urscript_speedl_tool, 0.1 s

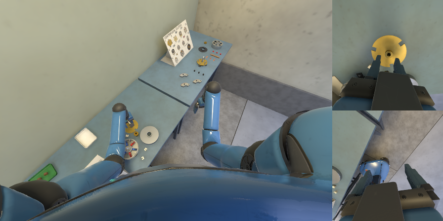R 246 716 424, 0 100 0, 99 0 17, 94. L -277 845 374, 0 100 -1, 84 0 54, 39. Base. Camera 895, 0 86 51, 100 0 0

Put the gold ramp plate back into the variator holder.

speedl(in_tool([0.000, 0.000, 0.000, 0.00, 0.00, 0.00]), a=5) # right
rq_move(0) # right
speedl(in_tool([0.008, 0.008, 0.008, 0.00, 0.00, 0.00]), a=5) # left
rq_move(150) # left
set_base([0.000, 0.000, 0.00])
